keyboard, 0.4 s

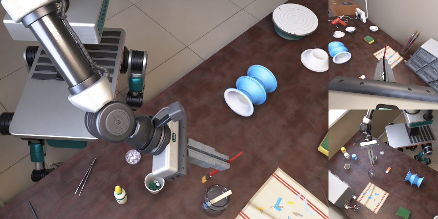R 127 615 252, 80 60 -3, -4 0 -100, 5. Camera 848, 1 85 53, 100 -1 0

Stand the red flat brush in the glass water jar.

> d8 f2 s12 l1 x5
